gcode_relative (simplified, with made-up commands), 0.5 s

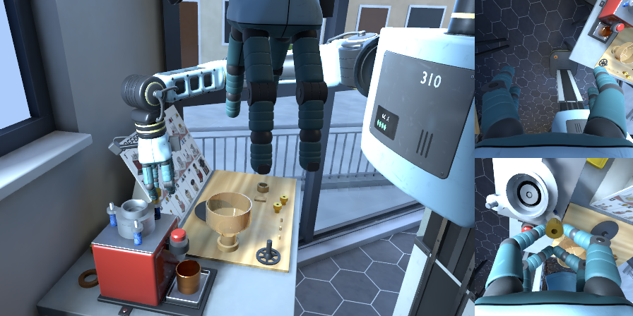R 500 -235 224, -10 0 -99, -4 -100 0, 18, tips 18 -16 130, 19 18 131, -19 5 126, -19 -6 127. L 383 153 506, 0 0 -100, 0 -100 0, 112, tips 19 66 131, 19 -66 131, -19 -66 131, -19 66 131. Base. Camera 460 435 605, -17 -89 -42, -98 17 3

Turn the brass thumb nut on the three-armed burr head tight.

T1 G91 G1 X13.1 Y12.9 Z-0.2 A-0.2 B-0.1 C-63.2 S2.7
T1 M100 (index) 0.0 -0.6 -1.1
